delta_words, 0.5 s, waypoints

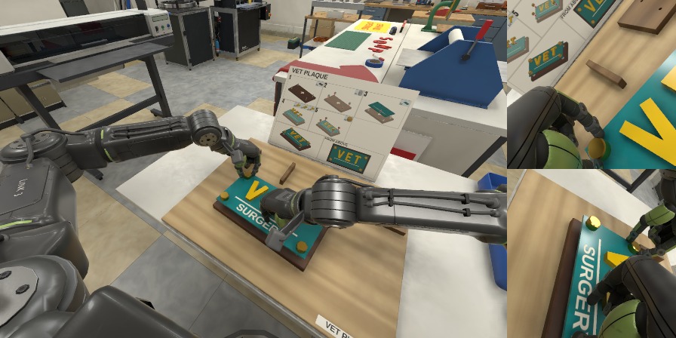R 50 457 268, 0 100 1, -60 -1 80, 19, tips 15 23 125, 15 71 126, 6 44 74, -10 40 66, -21 39 60. L -18 455 448, -1 100 0, -80 0 -60, 8, tips 8 -30 125, 24 -62 126, 6 -45 69, -10 -42 62, -21 -41 56. Base. Camera 528, 0 70 71, 100 0 0

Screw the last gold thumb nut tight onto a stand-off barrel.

R right 2 down 15 near 1 tipaway 0 open 1t501500500i500503500m500500500r500500500l500500499 L right 1 down 1 away 1 cw 1 close 2t490499499i508500499m500500499r500500500l500500499 B500500500
